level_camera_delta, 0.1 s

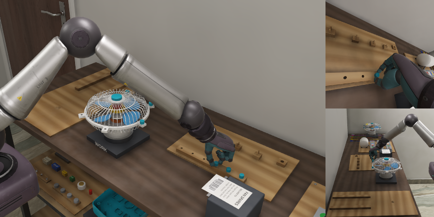R 192 715 864, 0 100 0, 94 0 35, 5, tips 15 32 124, 15 61 126, 6 43 74, -10 40 66, -21 39 60. Base. Camera 751, 2 52 86, 100 -3 0

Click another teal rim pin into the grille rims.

R500500500500500500495t500504500i501495500m500500500r500500499l500501500 B500500500
